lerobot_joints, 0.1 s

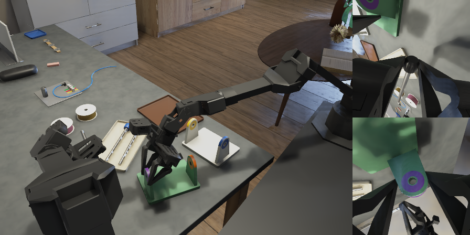R joints 56 55 44 19 46 -12, 408 133 73, 13 61 -78, -87 44 20, 50. L joints 18 29 88 39 56 -25, 512 212 88, 4 -56 -82, 38 77 -51, 23. Camera -17 529 697, 51 -62 -60, -77 -63 0
{"right_j1.pos": 56.1, "right_j2.pos": 55.4, "right_j3.pos": 43.8, "right_j4.pos": 18.9, "right_j5.pos": 46.1, "right_j6.pos": -12.0, "right_grip.pos": 76, "left_j1.pos": 17.9, "left_j2.pos": 29.3, "left_j3.pos": 87.7, "left_j4.pos": 39.3, "left_j5.pos": 55.6, "left_j6.pos": -24.6, "left_grip.pos": 35}

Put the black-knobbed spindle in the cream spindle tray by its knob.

{"right_j1.pos": 56.1, "right_j2.pos": 55.4, "right_j3.pos": 43.8, "right_j4.pos": 18.9, "right_j5.pos": 46.1, "right_j6.pos": -12.0, "right_grip.pos": 61, "left_j1.pos": 19.9, "left_j2.pos": 36.8, "left_j3.pos": 72.7, "left_j4.pos": 28.3, "left_j5.pos": 62.2, "left_j6.pos": -24.0, "left_grip.pos": 19}
